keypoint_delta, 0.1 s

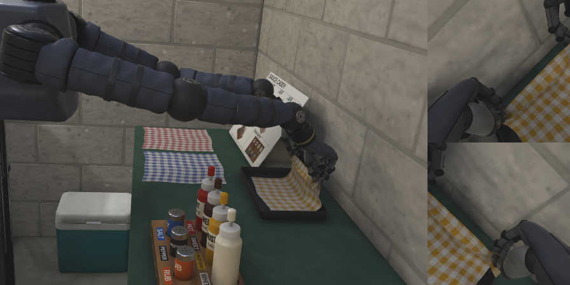R 330 499 1210, 8 100 3, 94 -8 34, 0, tips 16 44 122, 23 56 125, 6 56 124, -10 43 56, -22 42 51. L 296 500 1409, 8 100 -1, -99 8 7, 0, tips 17 -45 122, 21 -59 125, 4 -57 125, -13 -54 121, -28 -56 109. Base. Camera 605, 3 33 94, 100 -9 0

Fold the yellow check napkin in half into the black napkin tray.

R501513500499499499499500498t501512495i498493497m500494497r500500500l500500500 L501512500497501501497501501t501486493i499510496m500505498r500500500l500500500 B500500500
